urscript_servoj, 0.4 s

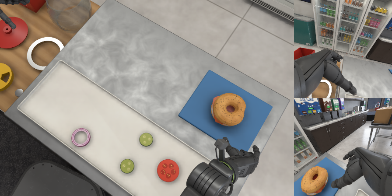R joints -10 53 28 96 33 -58 90, 487 -605 1016, 69 19 -70, 17 -98 -9, 47, tips 12 -2 105, 13 80 106, 5 37 62, -8 34 55, -18 33 50. L joints 55 49 -51 117 52 -57 95, 553 92 1118, 13 -77 -63, -96 -24 10, 81, tips 13 10 103, 18 -89 104, 3 -89 105, -11 -90 102, -24 -88 86. Torso joints 786. Base. Camera 254 -452 1765, 31 16 -94, 42 -91 -1
servoj([-0.1786, 0.9245, 0.4869, 1.6825, 0.5751, -1.0056, 1.5698]) # right
rq_move(105) # right
set_thumb([0.012, -0.002, 0.105]) # right
set_index([0.013, 0.080, 0.106]) # right
set_middle([0.005, 0.037, 0.062]) # right
set_ring([-0.008, 0.034, 0.055]) # right
set_little([-0.018, 0.033, 0.050]) # right
servoj([0.9606, 0.8634, -0.8926, 2.0356, 0.9118, -0.9988, 1.6501]) # left
rq_move(0) # left
set_thumb([0.013, 0.010, 0.103]) # left
set_index([0.018, -0.089, 0.104]) # left
set_middle([0.003, -0.089, 0.105]) # left
set_ring([-0.011, -0.090, 0.102]) # left
set_little([-0.024, -0.088, 0.086]) # left
set_torso([0.786])
set_base([0.000, 0.000, 0.0000])

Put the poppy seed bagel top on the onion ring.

servoj([-0.1872, 0.9238, 0.4966, 1.6870, 0.5793, -1.0083, 1.5662]) # right
rq_move(106) # right
set_middle([0.005, 0.037, 0.061]) # right
servoj([0.9608, 0.8634, -0.8926, 2.0363, 0.9108, -0.9996, 1.6509]) # left
set_base([0.000, 0.000, -0.0002])
